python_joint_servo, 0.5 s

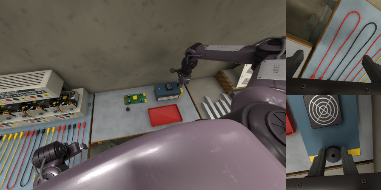R joints 92 68 -121 82 -61 5 -145, 451 -468 124, 0 0 -100, 94 -34 0, 27. L joints -40 11 2 137 12 -92 5, 278 289 132, 10 15 -98, -18 97 13, 110. Torso joints 869. Base. Camera 117 -29 746, 49 -21 -85, -39 -92 0
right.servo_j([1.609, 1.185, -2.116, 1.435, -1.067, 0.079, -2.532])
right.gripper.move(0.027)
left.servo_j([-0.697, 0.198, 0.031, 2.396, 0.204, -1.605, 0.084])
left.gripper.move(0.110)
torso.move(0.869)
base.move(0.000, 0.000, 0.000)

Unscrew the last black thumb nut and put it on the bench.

right.servo_j([1.628, 1.199, -2.107, 1.448, -1.093, 0.077, -2.530])
right.gripper.move(0.017)
